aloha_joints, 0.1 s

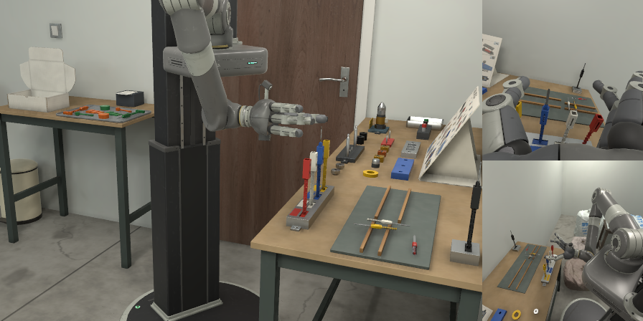R joints 43 75 12 140 -35 -113 81, 472 78 244, 83 56 4, 55 -82 16, 123, tips 0 -76 176, 30 123 159, 0 70 178, -30 121 161. Torso joints 971. Base. Camera 1550 -913 556, -79 55 -28, 57 82 2
[0.743, 1.313, 0.207, 2.444, -0.608, -1.965, 1.414, 0.81, 0.000, -0.076, 0.176, 0.030, 0.123, 0.159, 0.000, 0.070, 0.178, -0.030, 0.121, 0.161, 0.971, 0.000, 0.000, 0.000]

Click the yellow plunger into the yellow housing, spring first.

[0.707, 1.250, 0.125, 2.370, -0.709, -1.951, 1.425, 0.70, 0.000, -0.069, 0.176, 0.030, 0.125, 0.157, 0.000, 0.058, 0.178, -0.030, 0.125, 0.156, 0.971, 0.000, 0.000, 0.000]
